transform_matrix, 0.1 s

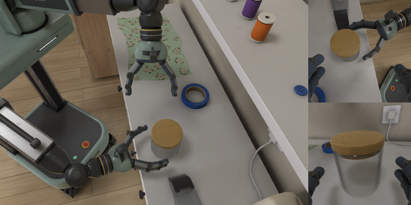R 691 35 874, 51 83 -21, 85 -52 0, 120, tips 0 -69 145, 12 68 147, -12 68 147. L 628 129 1022, 29 -46 -84, -84 -54 0, 119, tips 0 68 145, 12 -67 147, -12 -67 147. Camera 831 -211 1550, -28 48 -83, 86 51 1
right matrix: 0.112 0.854 0.508 0.691 0.181 -0.520 0.835 0.035 0.977 -0.001 -0.213 0.874; gripper: 0.120; thumb: 0.000 -0.069 0.145; index: 0.012 0.068 0.147; middle: -0.012 0.068 0.147
left matrix: 0.452 -0.844 0.289 0.628 -0.708 -0.536 -0.459 0.129 0.543 0.003 -0.840 1.022; gripper: 0.119; thumb: 0.000 0.068 0.145; index: 0.012 -0.067 0.147; middle: -0.012 -0.067 0.147

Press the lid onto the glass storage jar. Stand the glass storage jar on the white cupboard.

right matrix: 0.112 0.854 0.507 0.669 0.181 -0.520 0.835 -0.003 0.977 -0.002 -0.213 0.894; thumb: 0.000 -0.070 0.145
left thumb: 0.000 0.069 0.146; index: 0.012 -0.067 0.146
